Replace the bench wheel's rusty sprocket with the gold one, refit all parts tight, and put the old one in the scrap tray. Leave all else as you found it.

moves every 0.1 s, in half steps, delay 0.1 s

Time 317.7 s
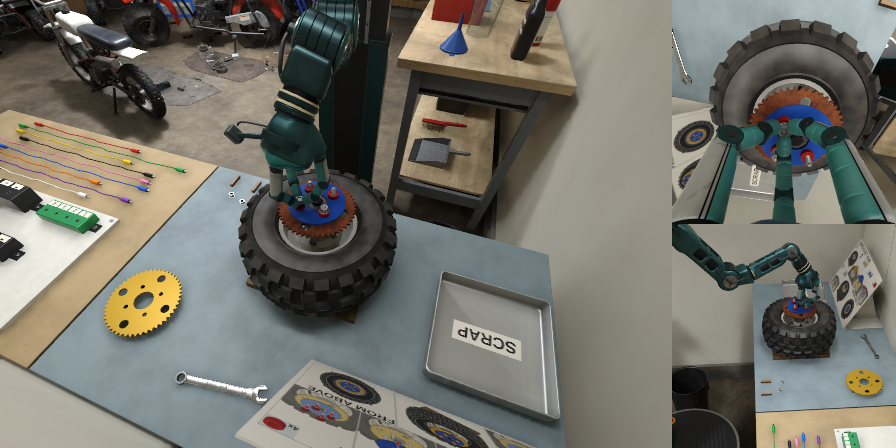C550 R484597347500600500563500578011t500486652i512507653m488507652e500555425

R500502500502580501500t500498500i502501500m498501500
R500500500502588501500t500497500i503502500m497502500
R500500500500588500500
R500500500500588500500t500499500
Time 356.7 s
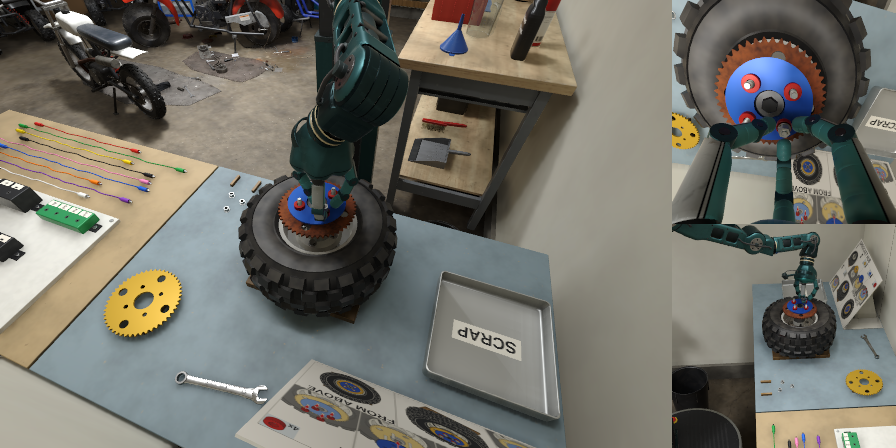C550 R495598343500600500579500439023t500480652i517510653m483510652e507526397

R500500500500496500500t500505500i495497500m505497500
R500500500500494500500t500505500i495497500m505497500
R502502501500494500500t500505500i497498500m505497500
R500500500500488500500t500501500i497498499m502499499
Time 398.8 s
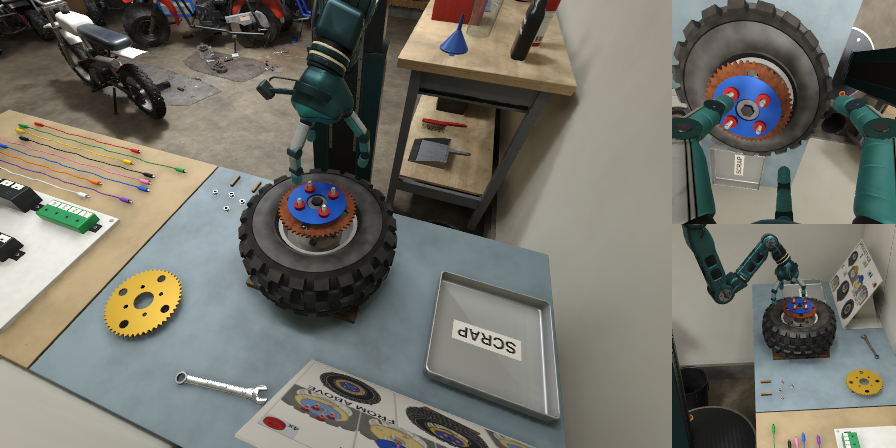C550 R494589362500600501561500579127t500427653i562536653m438536653e500569430

B524500500
hold
hold
B500500500
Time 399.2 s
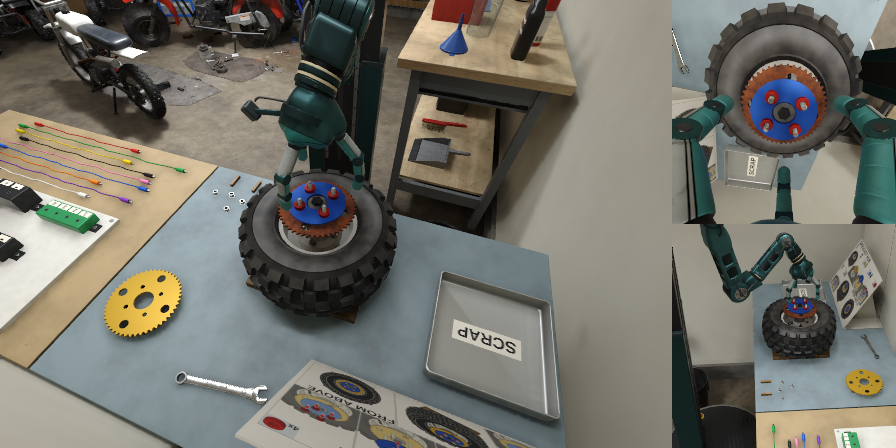C550 R492589351500600501561500579127t500427653i562536653m438536653e498569419

hold
hold
hold
hold
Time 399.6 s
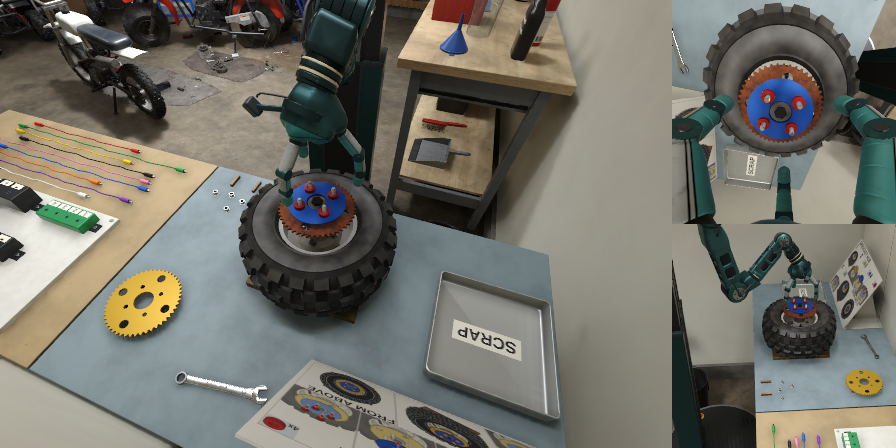C550 R492589352500600500561500579127t500427653i562536653m438536653e498569419

hold
hold
hold
R500512497
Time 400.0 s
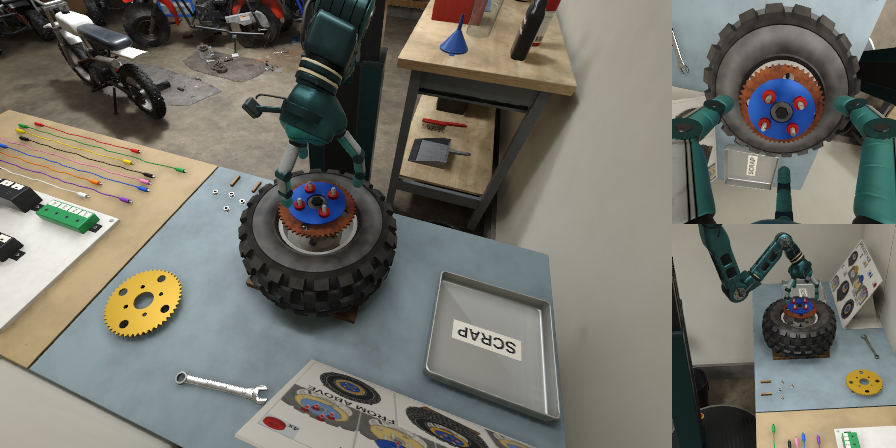C550 R492589352500600500561500579127t500427653i562536653m438536653e498569419

R500524497
R500536497
R500542500
R499540502
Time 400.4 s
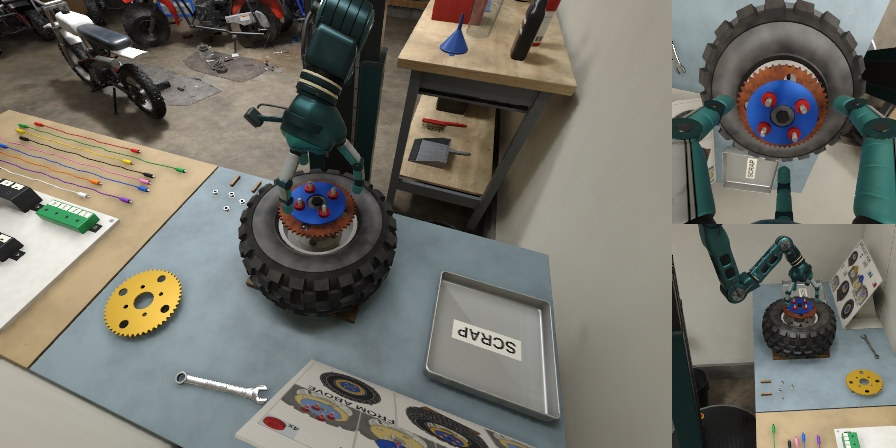C550 R492593351500600500561500579127t500427653i562536653m438536653e498570422

R500532500
R501524498
R500518500
R500512500
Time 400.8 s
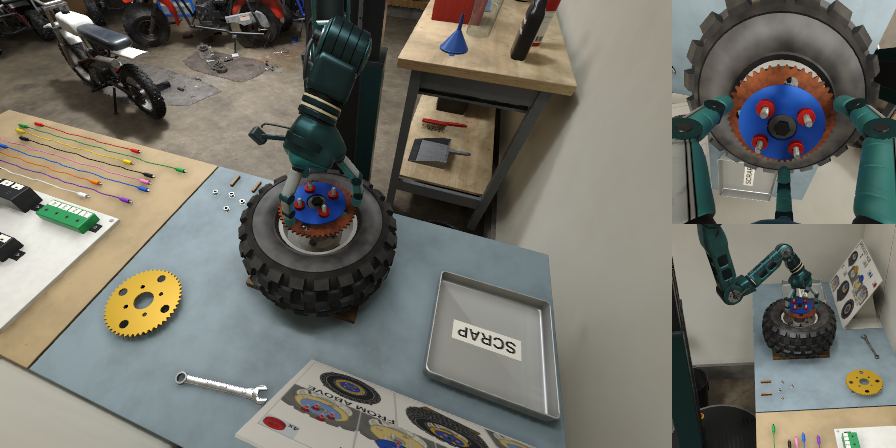C550 R492601351500600500561500579127t500427653i562536653m438536653e497570425

R500506500
hold
hold
Rt500506500i496498500m504498500
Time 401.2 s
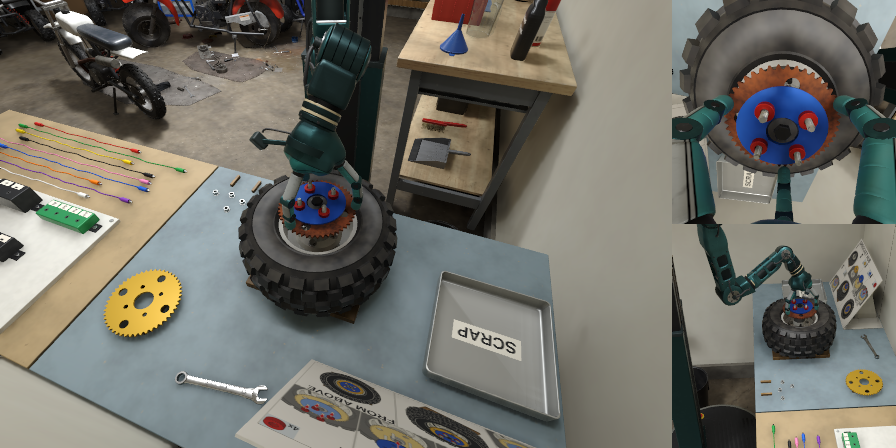C550 R492603351500600500561500579127t500427653i562536653m438536653e497570426

hold
Ri496498500m504498500
Rt500502500i496498500m504498500
Ri496498500m504498500
Rt500502500i496498500m504498500
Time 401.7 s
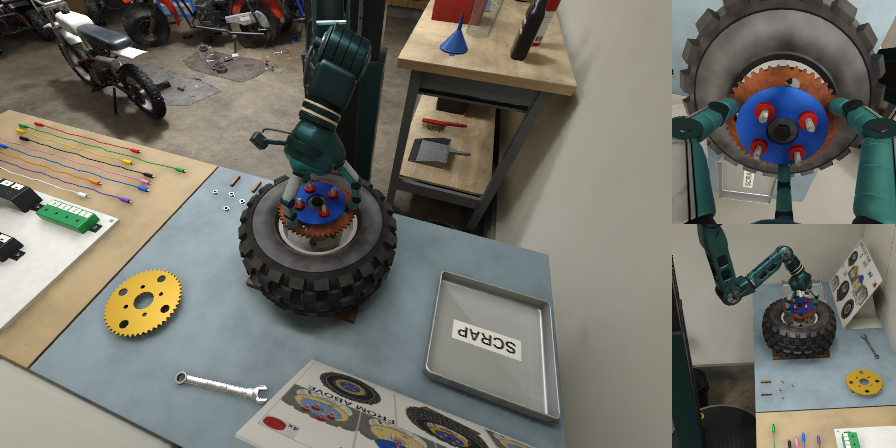C550 R492603351500600500561500579115t500433653i557533652m443533653e497570426

Rt500503500i496498500m504498500
Rt500504500i496498500m504498500
Ri496497500m504498500
Rt500499500i496497500m500500499
Rt500502500m504498500
Rt500510500i488493500m513493500
Rt500517500i481489499m521488499
Rt500518500i479488498m522487499
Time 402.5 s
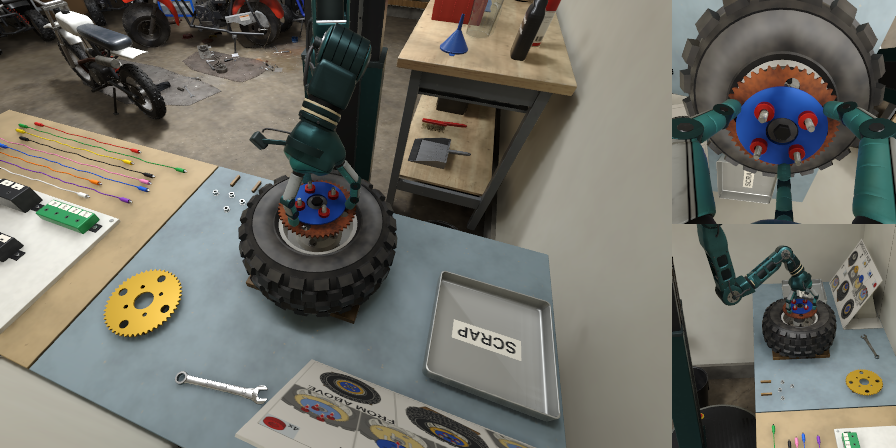C550 R492603351500600500561500579104t500437653i551529652m448530652e497570426

Rm522487498
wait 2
R500488500i479488498
R500476500
R500468500
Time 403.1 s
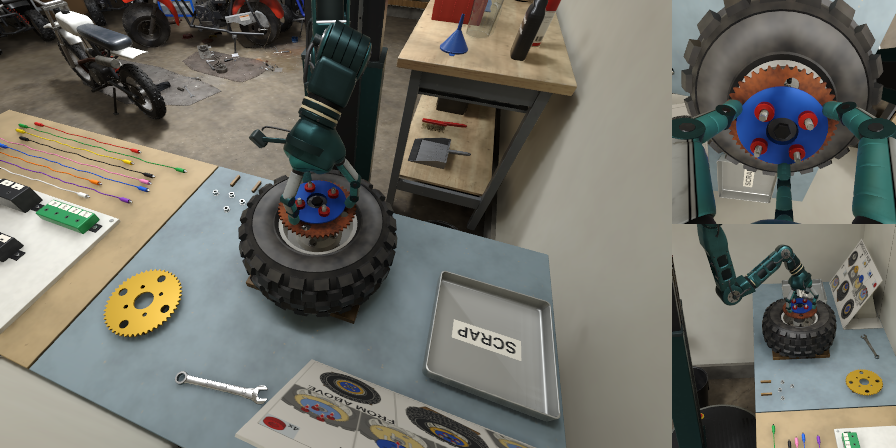C550 R492601351500600500561500579104t500438653i550529653m448530652e497570426

R500464500
R500462500
R497462500
R489462501500502500500
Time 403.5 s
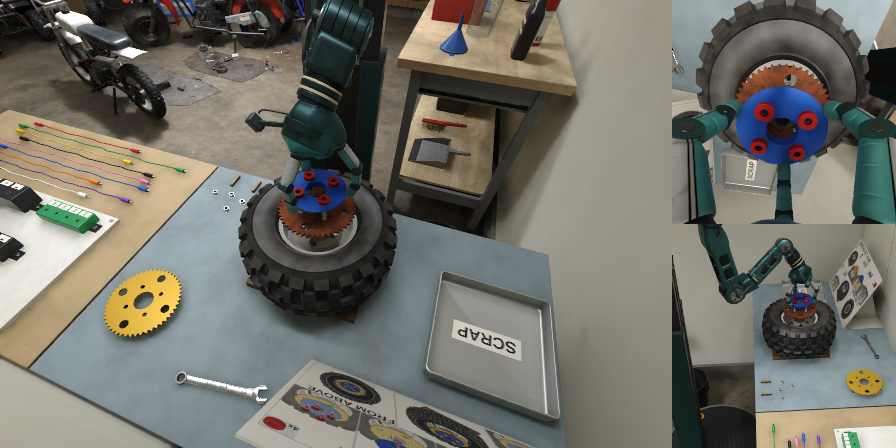C550 R492593351500600500561500579104t500438653i550529653m448530652e497570422

R475464505500506500500
R451476511500514500500
R429492516500524500500
R416500518502526501500
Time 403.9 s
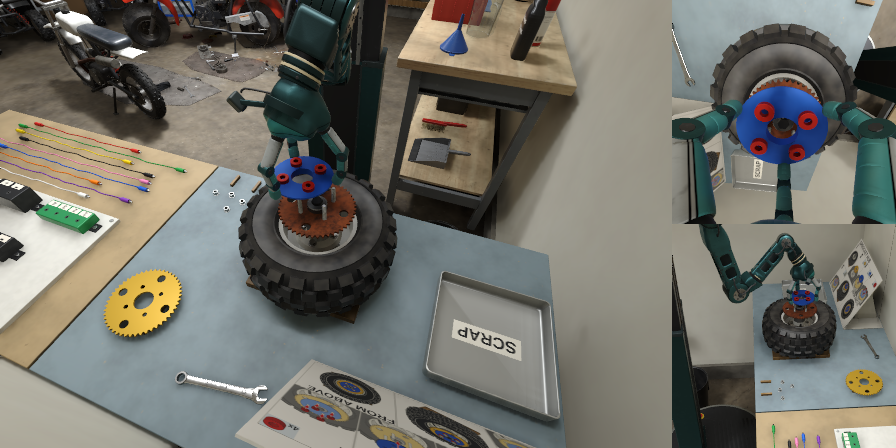C550 R484587353500600500567500574104t500438653i550529653m448530652e496569419

R412500517500526500500
R413500515500526500500
R413500515502526501500
R412500517500528503500
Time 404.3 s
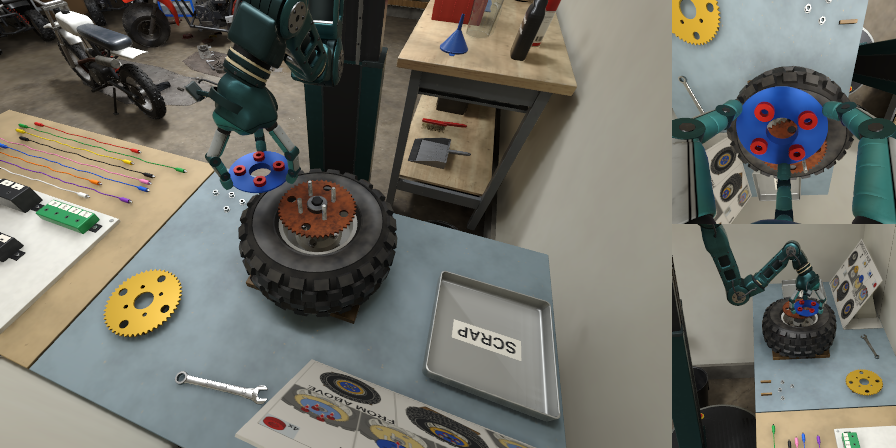C550 R464588357501600500581499559104t500438653i550529653m448530652e492569419

R414500518499528502500
R414500518499526502500
R412500517500526503500m521486498
R413504515502528501500t500516499m521486498
